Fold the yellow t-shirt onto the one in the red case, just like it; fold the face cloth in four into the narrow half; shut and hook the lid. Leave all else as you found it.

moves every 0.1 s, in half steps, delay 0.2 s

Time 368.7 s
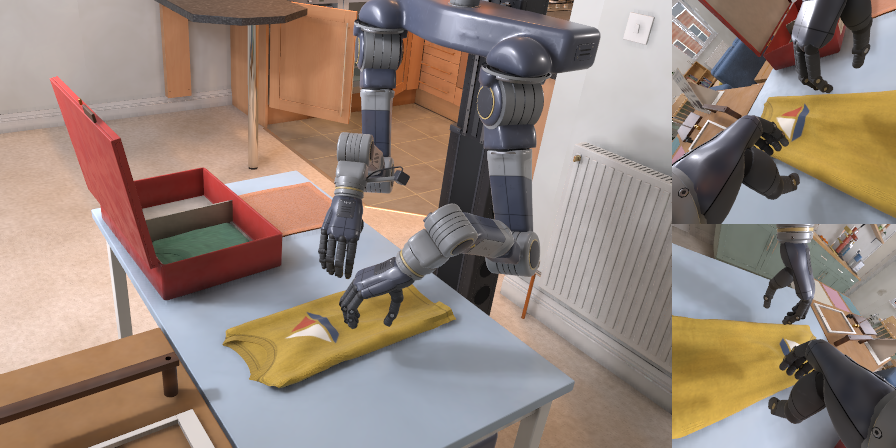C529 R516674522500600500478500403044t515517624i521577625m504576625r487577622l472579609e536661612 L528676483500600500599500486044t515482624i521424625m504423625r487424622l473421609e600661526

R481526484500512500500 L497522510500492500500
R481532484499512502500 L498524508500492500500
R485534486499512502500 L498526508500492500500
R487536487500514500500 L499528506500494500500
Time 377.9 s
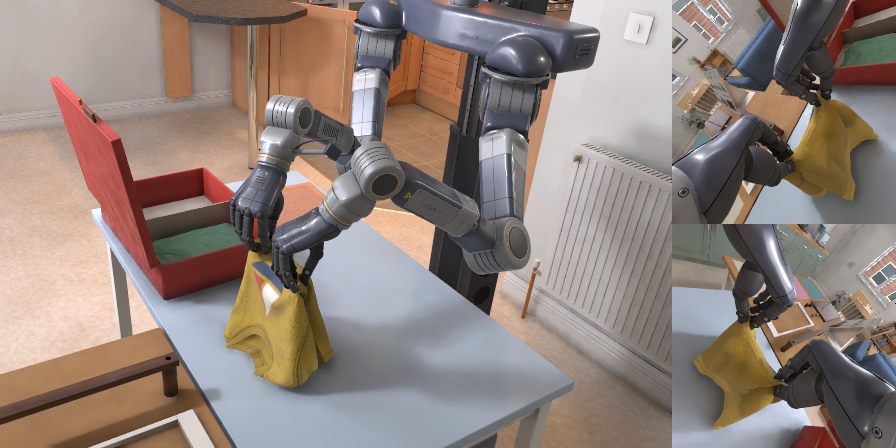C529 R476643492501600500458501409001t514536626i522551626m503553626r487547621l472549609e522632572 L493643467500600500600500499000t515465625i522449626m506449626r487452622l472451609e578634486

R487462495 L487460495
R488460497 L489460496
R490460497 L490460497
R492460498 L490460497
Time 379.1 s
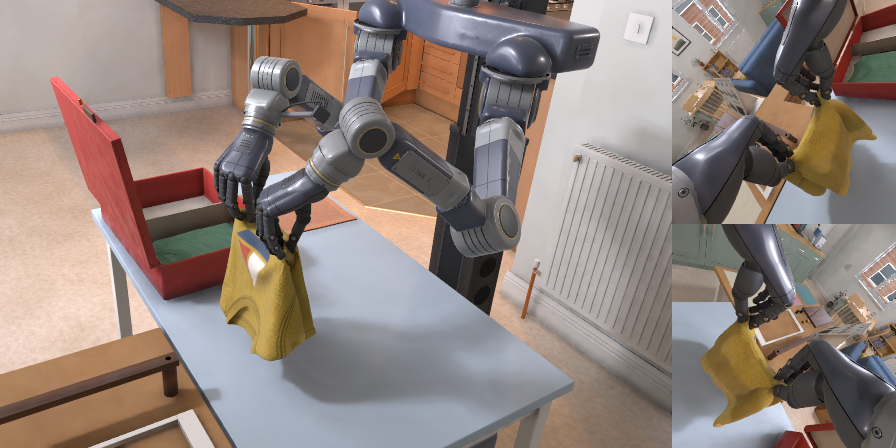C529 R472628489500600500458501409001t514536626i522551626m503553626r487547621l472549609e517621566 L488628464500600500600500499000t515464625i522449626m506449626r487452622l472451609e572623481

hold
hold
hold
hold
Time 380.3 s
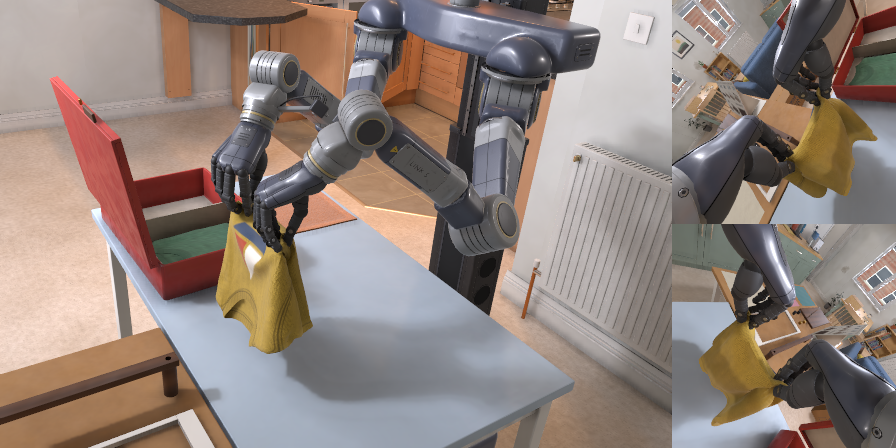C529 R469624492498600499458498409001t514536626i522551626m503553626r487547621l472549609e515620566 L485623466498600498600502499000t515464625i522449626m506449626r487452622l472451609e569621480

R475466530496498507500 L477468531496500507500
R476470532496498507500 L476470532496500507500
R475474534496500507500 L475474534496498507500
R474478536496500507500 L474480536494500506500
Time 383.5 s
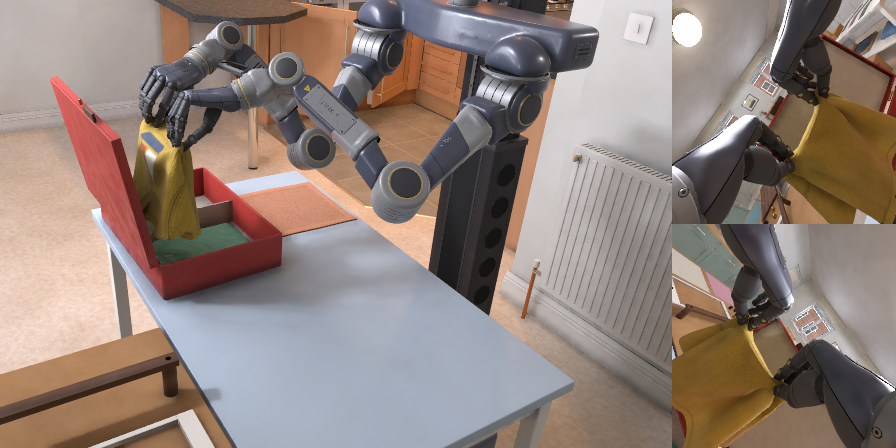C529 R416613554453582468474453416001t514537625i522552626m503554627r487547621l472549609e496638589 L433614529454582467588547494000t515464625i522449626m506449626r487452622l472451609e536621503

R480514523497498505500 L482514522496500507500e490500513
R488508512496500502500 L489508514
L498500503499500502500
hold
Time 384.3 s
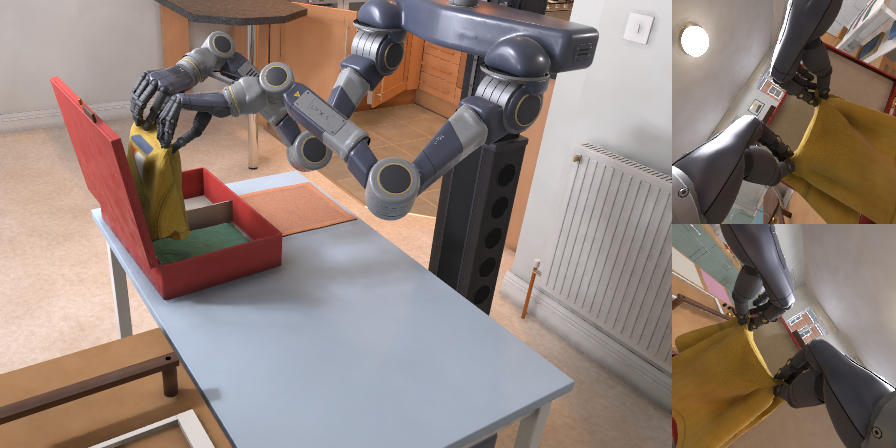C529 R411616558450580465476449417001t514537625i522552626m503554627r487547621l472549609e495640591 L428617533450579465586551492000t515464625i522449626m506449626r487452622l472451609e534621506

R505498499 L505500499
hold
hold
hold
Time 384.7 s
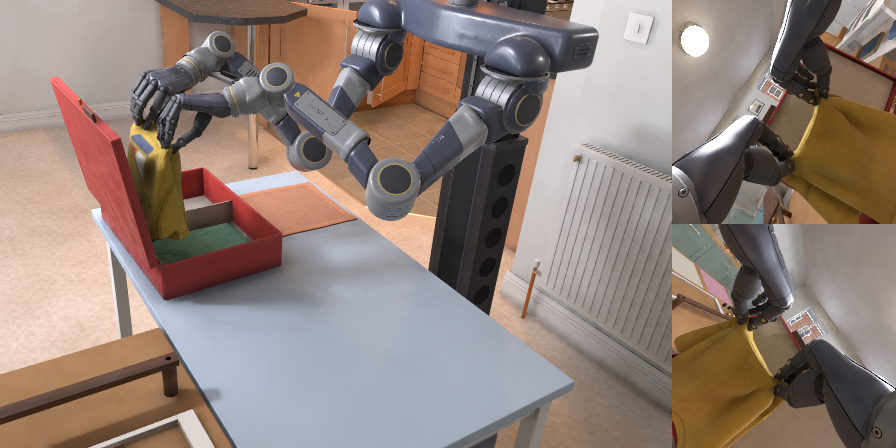C529 R411616558450580465476449417001t514537625i522552626m503554627r487547621l472549609e495640591 L429617533450579465586551492000t515464625i522449626m506449626r487452622l472451609e535621506

hold
hold
hold
hold
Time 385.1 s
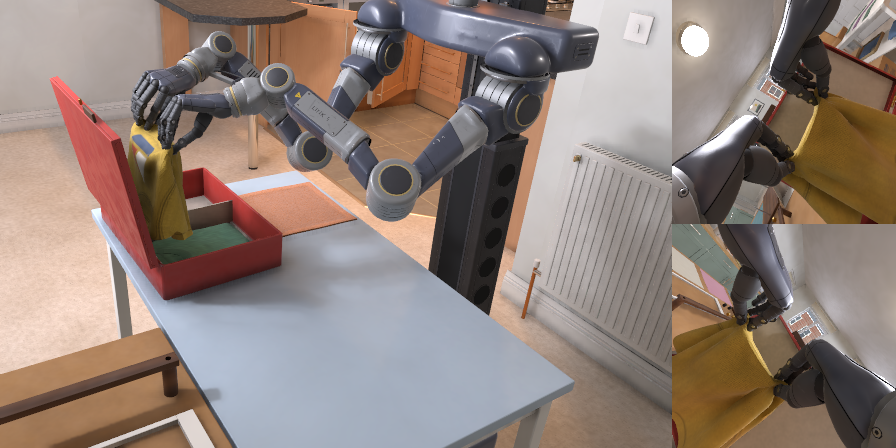C529 R412616558450580465476449417001t514537625i522552626m503554627r487547621l472549609e495640591 L429617533450579465586551492000t515464625i522449626m506449626r487452622l472451609e535621506

hold
hold
L503498499
hold
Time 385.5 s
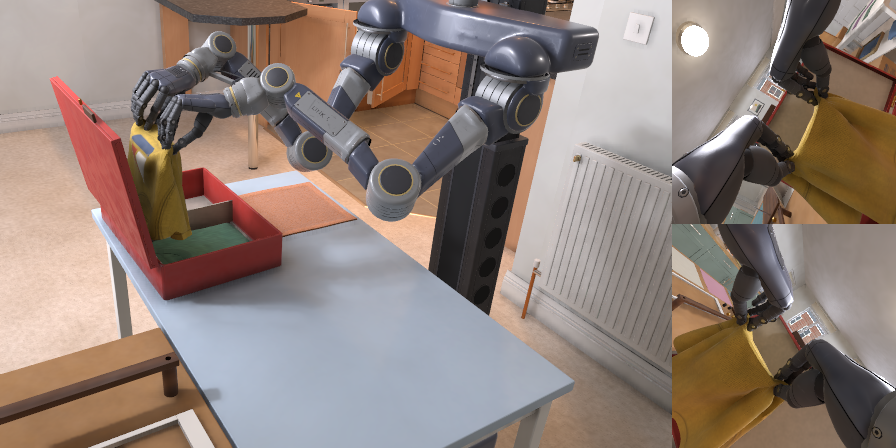C529 R412616558450580465476449417001t514537625i522552626m503554627r487547621l472549609e495640591 L429617533450579465586551492000t515464625i522449626m506449626r487452622l472451609e535621506

hold
hold
hold
hold
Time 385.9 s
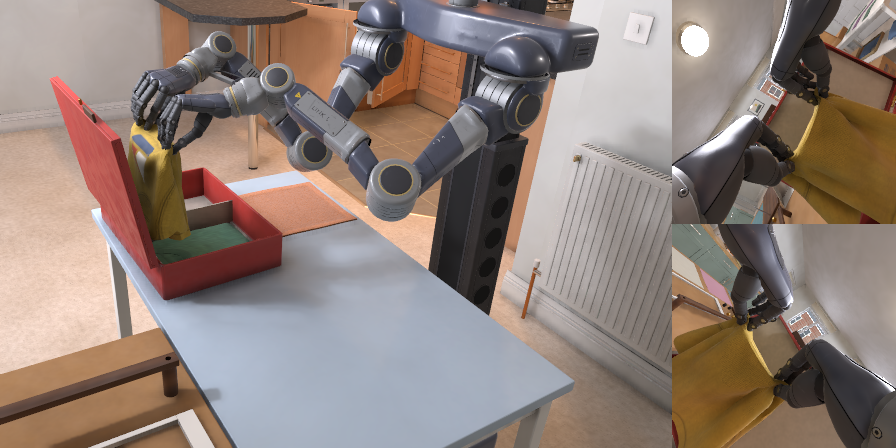C529 R412616558450580465476449417001t514537625i522552626m503554627r487547621l472549609e495640591 L429617533450579465586551492000t515464625i522449626m506449626r487452622l472451609e535621506

hold
hold
hold
hold
hold
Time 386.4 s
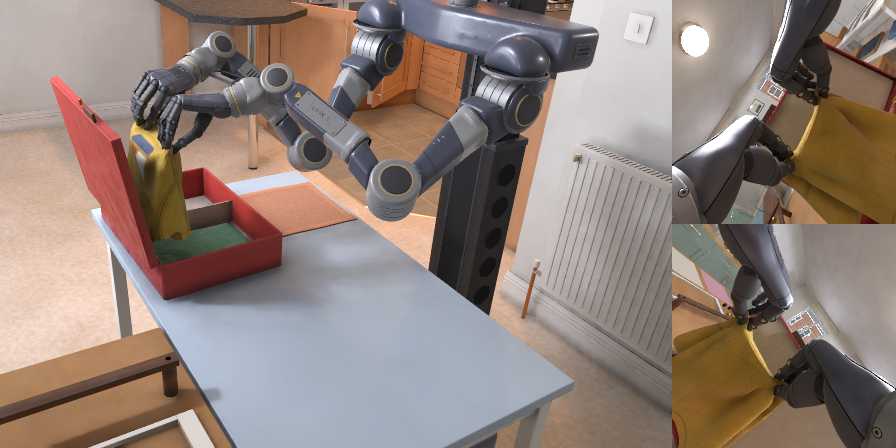C529 R412616558450580465476449417001t514537625i522552626m503554627r487547621l472549609e495640591 L429617533450579465586551492000t515464625i522449626m506449626r487452622l472451609e535621506

R502496501495498492500 L503496499509502501500
R499496502490496485500 L504496498519502504500
R499498502490496482500 L504496498522504506500
R501498503488496481500 L502498497522504506500
R501498503488496481500 L503498495523504504500
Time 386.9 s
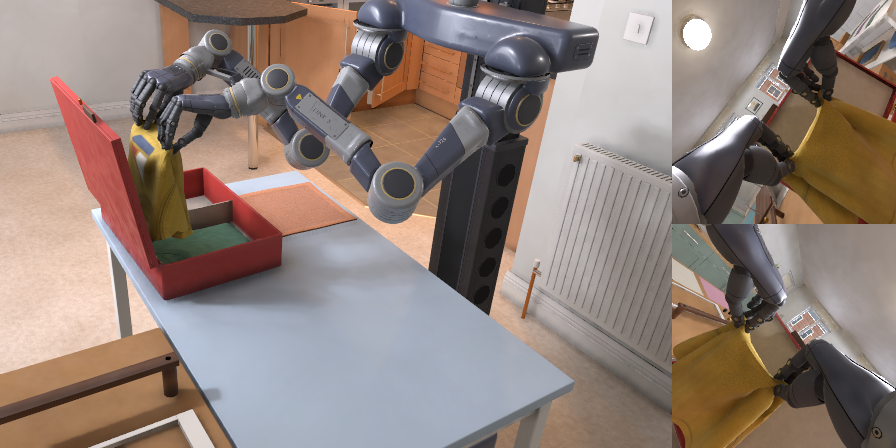C529 R411616558461582459473447420001t514537625i522552626m503554627r487547621l472549609e492637591 L429616533447582477584554497000t515464625i522449626m506448626r487452622l472451609e536623505

R499498502488496481500e488482493 L504498498521504503500
R499498502487496483500 L504496498520504505500
R502498501489496484500 L504498498522504506500
R501498503490496482500 L504496498522504506500
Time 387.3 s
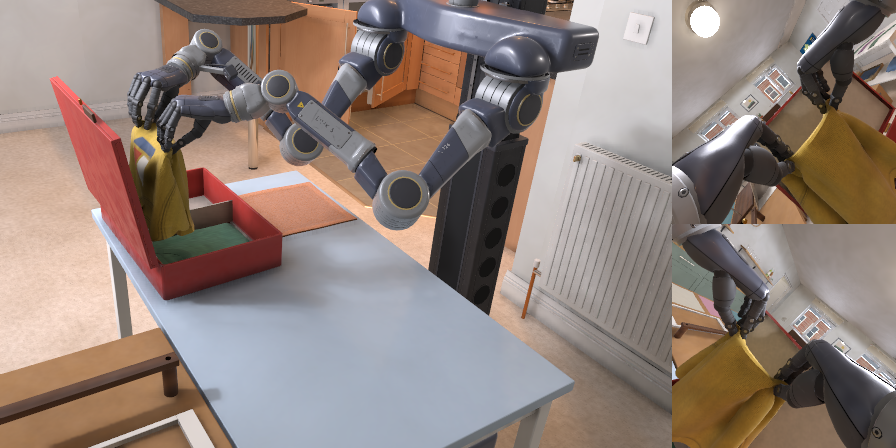C529 R411616558474582450467443424001t514537625i522552626m503554627r487547621l472549609e490634590 L429616532444583492583556504000t515464625i522449626m506448626r487452622l472451609e539626504

R499498502488496481500 L504496498522504506500
R499498502488498481500 L502498497522504506500
R501500503490496482500 L502498497520504505500
R501498503490496482500 L502498497521504503500
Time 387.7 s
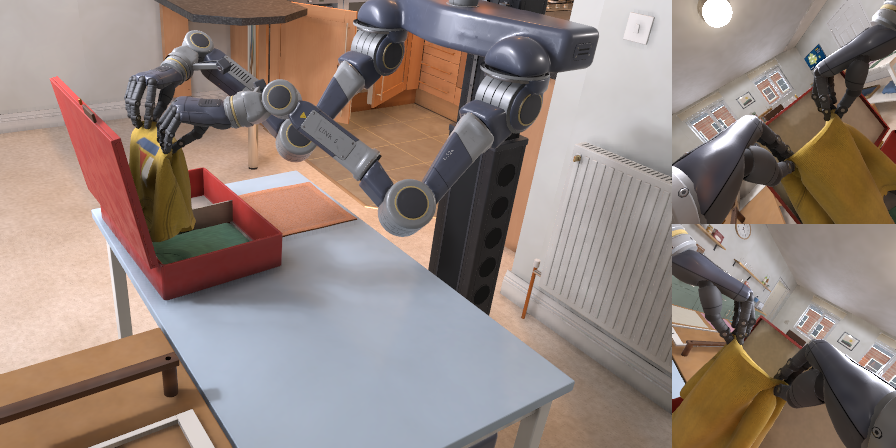C529 R411616558485581443462442428001t514537625i522552626m503554627r487547621l472549609e487632590 L429616532441581506581558510000t515464625i522449626m506448626r487452622l472451609e542630504

R499498502488496481500 L504498498523504504500
R500500500488496481500 L504500498522504506500
R499500502489498484500 L504498498520504505500
R501498503493498491500
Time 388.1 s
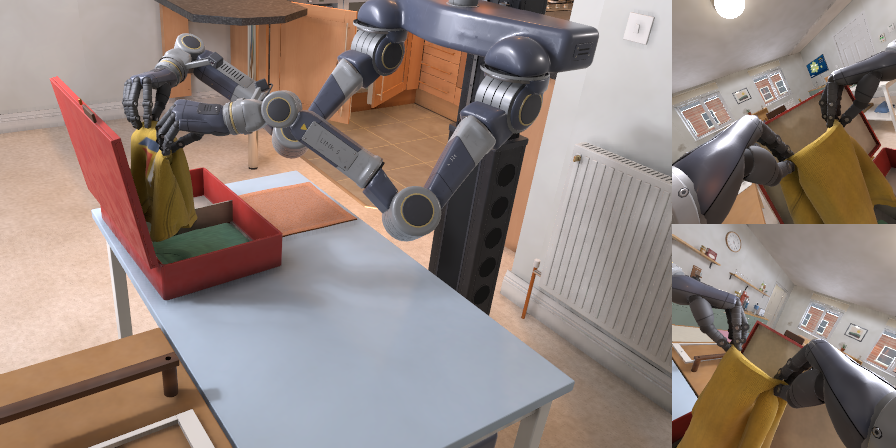C529 R411616558499577436456442432001t514537625i522552626m503554627r487547621l472549609e484629590 L429616532439576521579558518000t515464625i522449626m506448626r487452622l472451609e545633504

L503498499
hold
hold
hold
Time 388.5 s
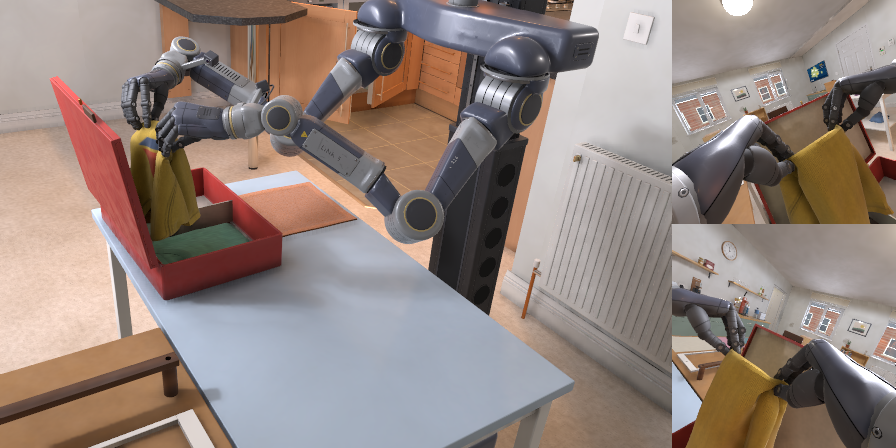C529 R411616558502575433454442433001t514537625i522552626m503554627r487547621l472549609e484629591 L429616532439575526579558520000t515464625i522449626m506448626r487452622l472451609e545634504

hold
R504500498
hold
hold
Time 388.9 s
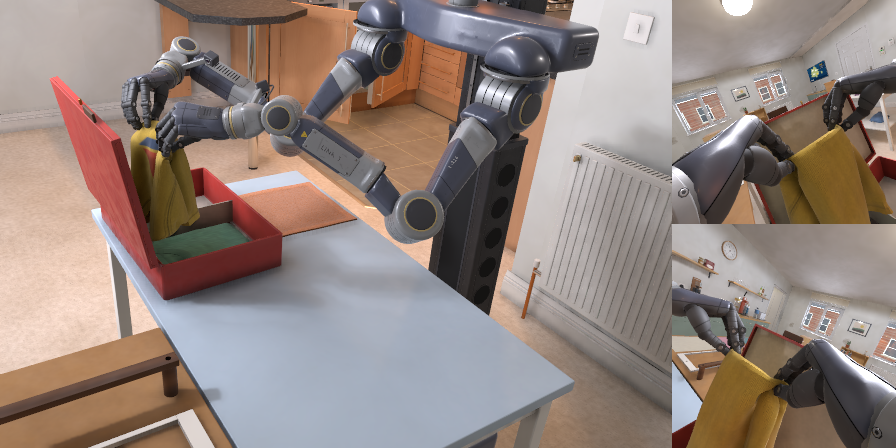C529 R411616557502575434454442433001t514537625i522552626m503554627r487547621l472549609e484629591 L429616532439575525579558520000t515464625i522449626m506448626r487452622l472451609e545634504

hold
hold
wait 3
R509506505497506501500 L508508507501494503500
R513516510496512502500 L513518510500488504500e511524516
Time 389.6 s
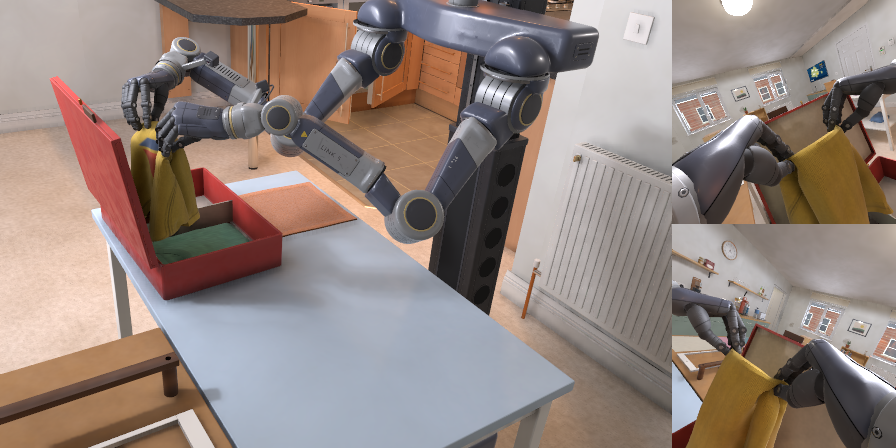C529 R411616557502575434454442433001t514537625i522552626m503554627r487547621l472549609e484629591 L429616532439575525579558520000t515464625i522449626m506448626r487452622l472451609e545633504

R514518511495512504500 L514520511499488506500
R514516508495512504500 L513518510499488506500
R510516506495512504500 L509518508497488505500
R509516505495512504500t506539480 L508516507497488505500
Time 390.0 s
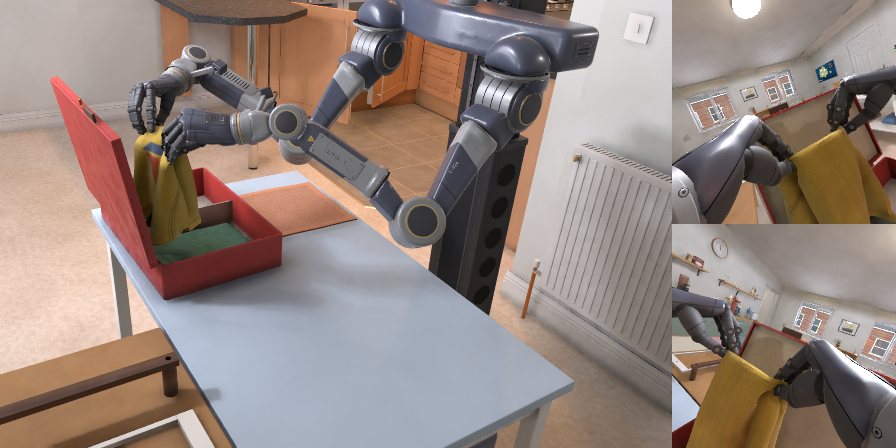C529 R413620559493572431449438440001t514537625i522552626m503554627r487547621l472549609e491635590 L431621534433572518574562527000t514464625i522449626m506448626r487452622l472451609e548640509

R507516504495512504500e530518492 L506516506497486505500
R507514504495512504500 L506514506497486505500
R506512501495512504500 L505512503499488506500
R504512500495512504500 L503512502498488508500
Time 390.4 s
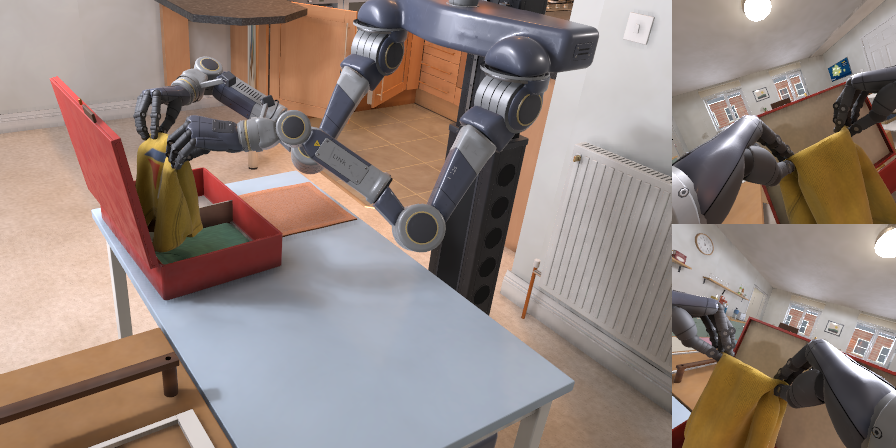C529 R414623560485569429446435447001t514537625i522552626m503555627r487547621l472549609e497639589 L431624535430570511569565532000t514464625i522449626m506448626r487452622l472451609e550645515

R503510499495510504500 L503512502497490510500
R502510501494510506500 L502510501495490509500
R498510499493508508500 L498510499495492509500
R498510496493508508500 L497510498497492510500
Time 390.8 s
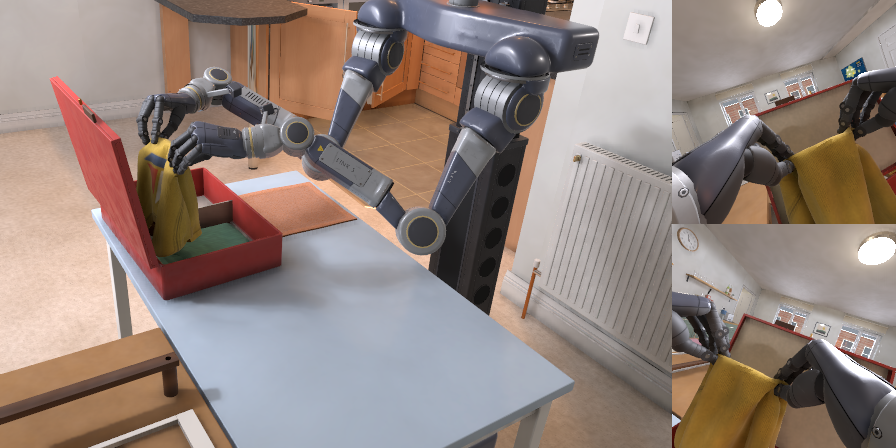C529 R414626560477566428444431454001t514537625i522552626m503555627r487547621l472549609e503643589 L431626535425566503562569536000t514463625i522449626m506448627r487452622l472451609e552649520

R494508494493508508500 L494508494497492510500
R492506493492508509500 L492508493495492509500
R492508490492508509500 L491508492494492510500
R490508489493508508500 L489508491496492511500
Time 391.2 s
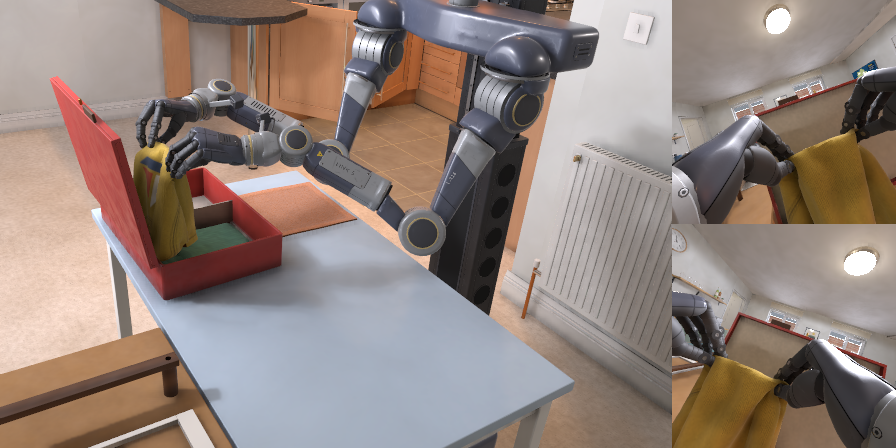C529 R411628559468559426447424462001t514537625i522552626m503555627r487547621l472549609e508645589 L429629533420560495554575537000t514463625i522449626m506448627r487452622l472451609e553651524

R488504488493508508500 L487504490497490510500
R488504488493508508500 L486504492497492510500
R494502494495506504500
L501500498
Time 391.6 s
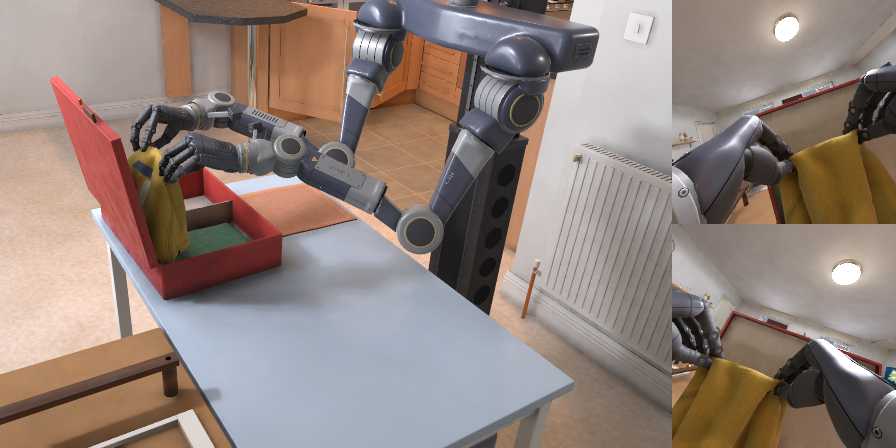C529 R408630557461554426449420469001t514537625i522552626m503555627r487547621l472549609e511646589 L426630531417554490547580538000t514463625i522449626m506448627r487452622l472451609e552652528

R503498499
hold
hold
hold
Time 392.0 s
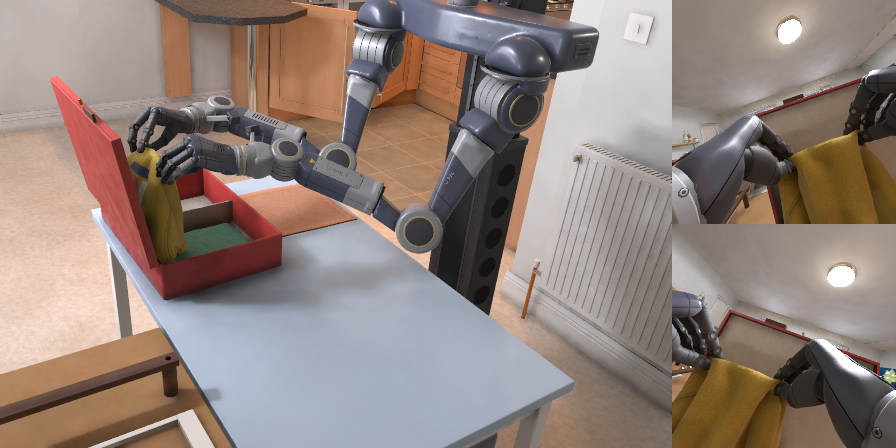C529 R408630556460554426449420470001t514537625i522552626m503555627r487547621l472549609e511647589 L426630531416554489547580538000t514463625i522449626m506448627r487452622l472451609e552652528

hold
hold
hold
hold
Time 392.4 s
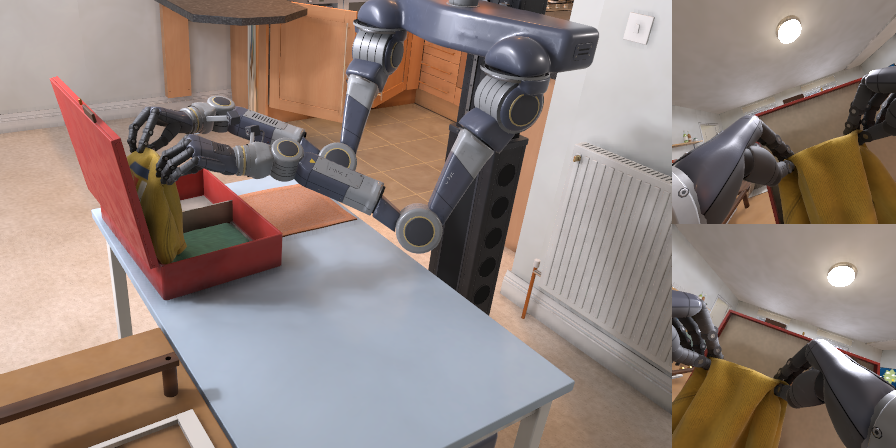C529 R408630556460554426449420470001t514537625i522552626m503555627r487547621l472549609e511647589 L426630531416554489547580538000t514463625i522449626m506448627r487452622l472451609e552652528

hold
hold
hold
hold
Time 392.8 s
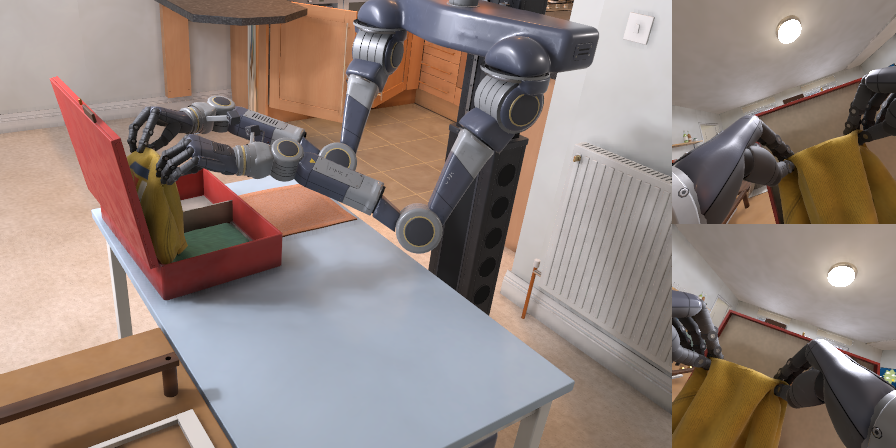C529 R408630556460554426449420470001t514537625i522552626m503555627r487547621l472549609e511647589 L426630531416554489547580538000t514463625i522449626m506448627r487452622l472451609e552652528

hold
hold
hold
hold
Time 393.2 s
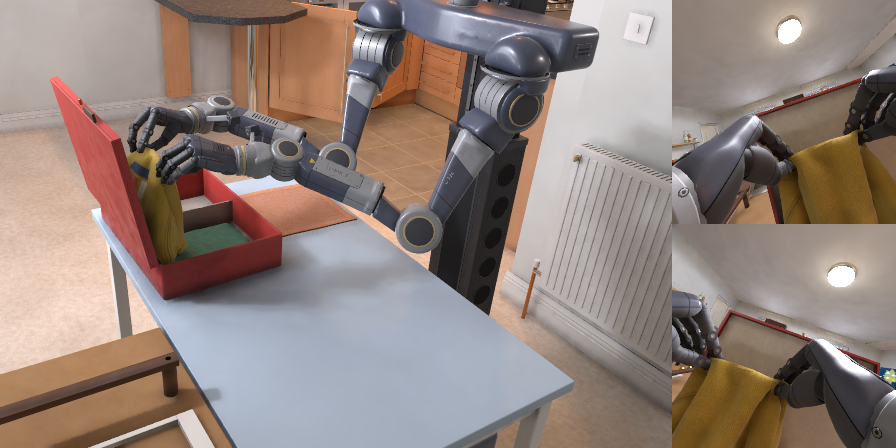C529 R408630556460554426449420470001t514537625i522552626m503555627r487547621l472549609e511647589 L426630531416554489547580538000t514463625i522449626m506448627r487452622l472451609e552652528

hold
hold
hold
hold
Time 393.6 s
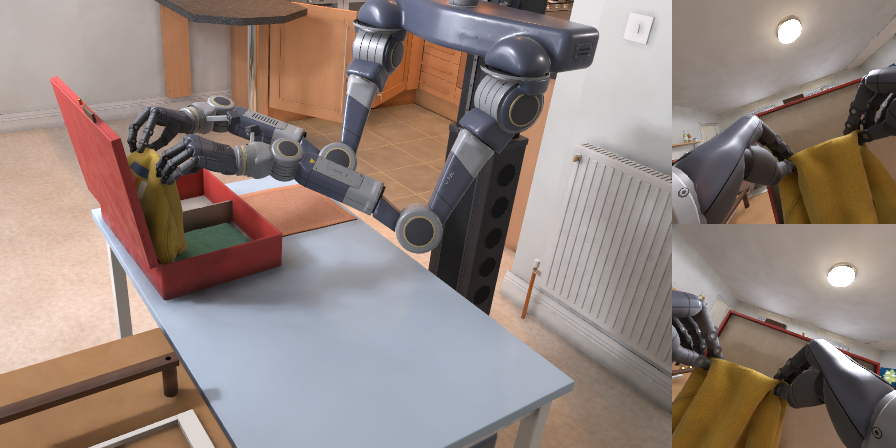C529 R408630556460554426449420470001t514537625i522552626m503555627r487547621l472549609e511647589 L426630531416554489547580538000t514463625i522449626m506448627r487452622l472451609e552652528

hold
hold
hold
hold
hold
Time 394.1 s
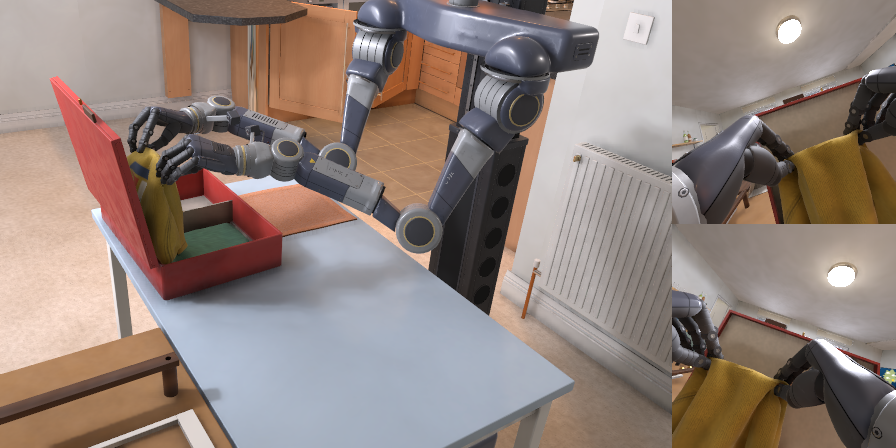C529 R408630556460554426449420470001t514537625i522552626m503555627r487547621l472549609e511647589 L426630531416554489547580538000t514463625i522449626m506448627r487452622l472451609e552652528

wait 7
R487500490502500501500 L488500488502500504500
R473502479503500502500 L473502479508500507500
R470504480503500502500 L469504477510500506500
R475506483502500504500e477482491 L476506481510500506500
R486504489502500504500 L487504487509498508500
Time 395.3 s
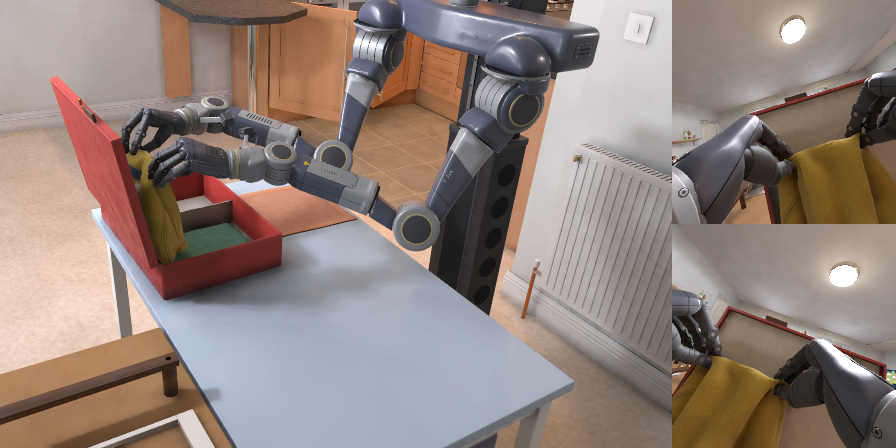C529 R402631552460555427450420468001t514537625i522552626m503555627r487547621l472549609e507644588 L420631527414551492544579542000t514463625i522449626m506448627r487452622l472451609e550650528

R494506494 L495506492508498507500
R501508498502500501500 L501508498506500506500
R503510502 L506512501
R507512504 L510514503502500501500
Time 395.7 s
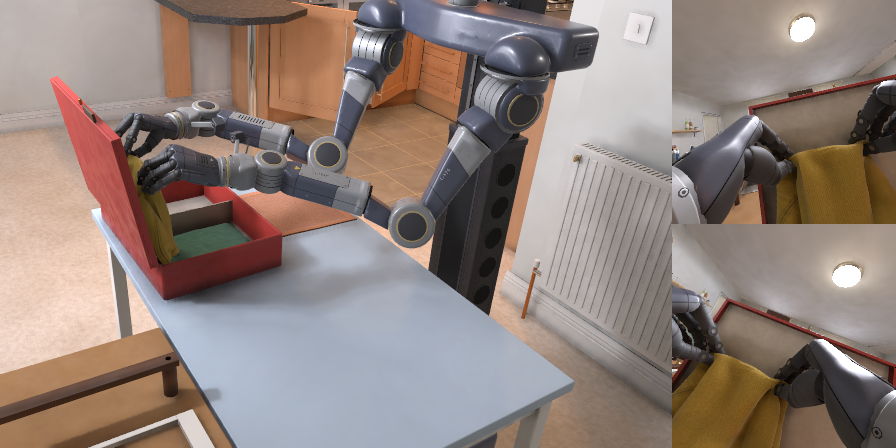C529 R400633551459555428451420466001t514537625i522552626m503555627r487547621l472549609e506643587 L418633525412548494540579547000t514463625i522449626m506447627r487452622l472451609e549649529

R510514506 L510512506502500501500
R515512509 L515508509
R522506513501498498500 L521506512502502501500
R529504517 L528506516503502499500
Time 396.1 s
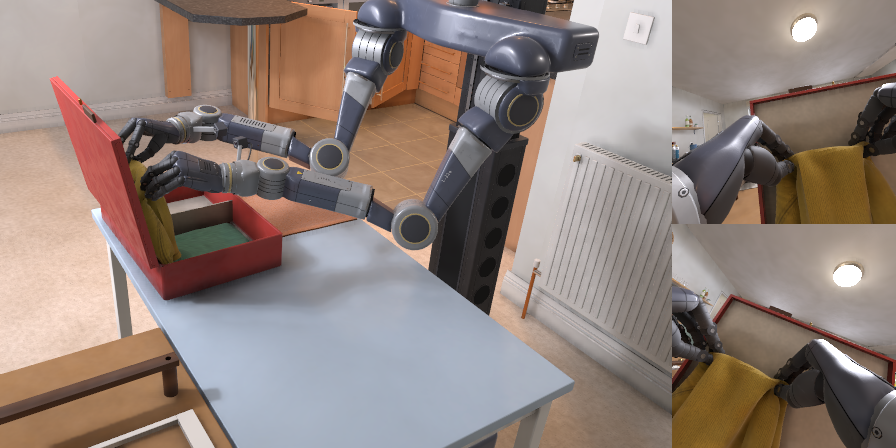C529 R402636553459556428451420466001t514537625i522552626m503555627r487547621l472549609e508645588 L420636527412547495540579547000t514463625i522449626m506447627r487452622l472451609e551651530

R532506521501498498500 L533504522501502498500
R533506522501498498500 L535506523
R533506522501498498500 L533508522501502498500
R532510521504496498500 L532510521500504496500
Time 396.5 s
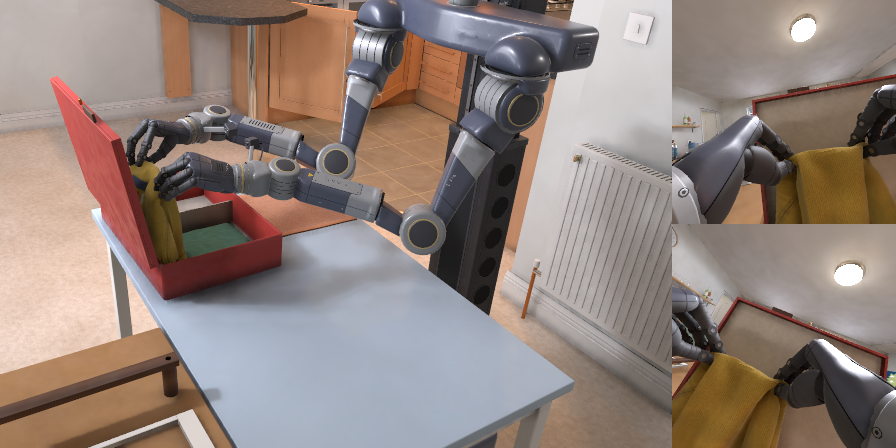C529 R409638558461557428450421465001t514537625i522552626m503555627r487547621l472549609e512649591 L427638532413548497541578548000t514463625i522449626m506447627r487452622l472451609e557655531

R529512517505496496500e512510507 L529510517499506495500
R528516516505496496500e510508506 L528514516497506493500
R526518518507494497500 L528518516498506492500
R526520518507494497500 L526520518498506492500
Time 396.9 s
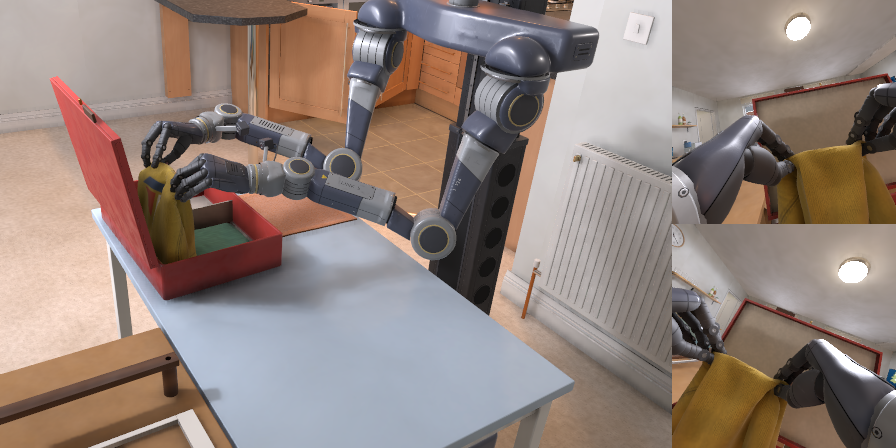C529 R415641561464560429449423461001t514537625i522552626m503555627r487547621l472549609e516652594 L433640535414552500546576545000t514463625i522449626m506447627r487452622l472451609e562658532

R526522518507494497500 L526522518498506492500
R526524518505494496500 L525524517498506492500
R523524516504496498500 L523522516499506495500
R515514509503498499500 L515514509
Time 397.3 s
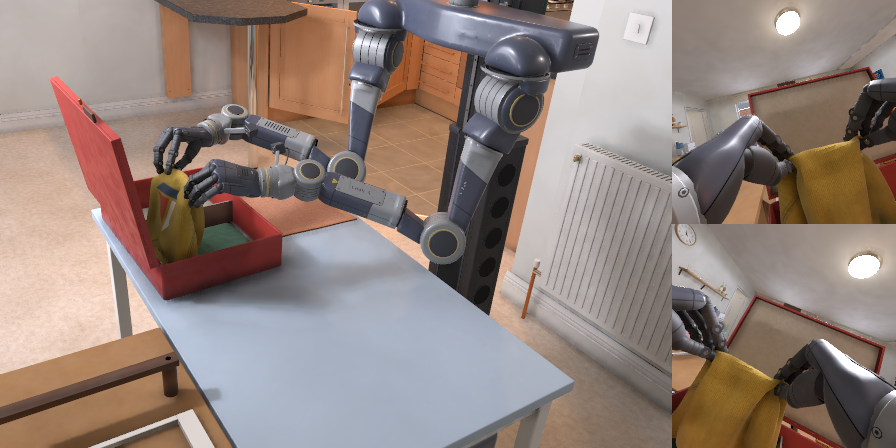C529 R420646565469564430449427456001t514537625i522552626m503555627r487547621l472549609e518655598 L438646539418557503553574542000t514463625i522449626m506447627r487452622l472451609e568660533

hold
hold
hold
hold
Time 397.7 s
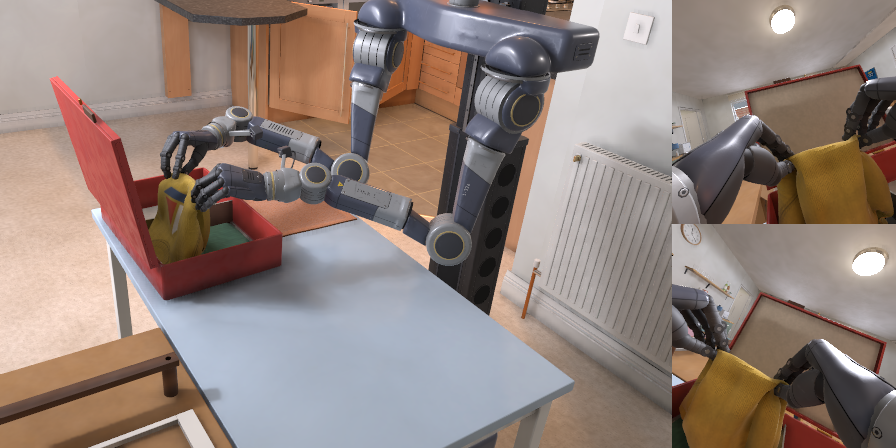C529 R422648566470565430449427454001t514537625i522552626m503555627r487547621l472549609e520656600 L440648541419558504554573541000t514463625i522449626m506447627r487452622l472451609e569660533

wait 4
R503500502502498501500 L503502502499500497500
R512508507505496499500 L512508507497504493500
R521516512508494498500 L520514514496506491500
R524518514510494499500 L525518517495508488500
